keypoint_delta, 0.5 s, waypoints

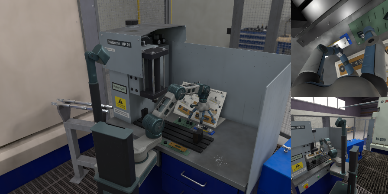R 409 950 1616, 0 100 -1, 46 1 89, 10, tips 0 -15 156, 97 0 156, 0 14 156, -98 0 155. Base. Camera 1034, -2 42 91, 100 4 0

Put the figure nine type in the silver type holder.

R507529493500500511499500489t500510495i500500500m500484491r500500500 B500500500
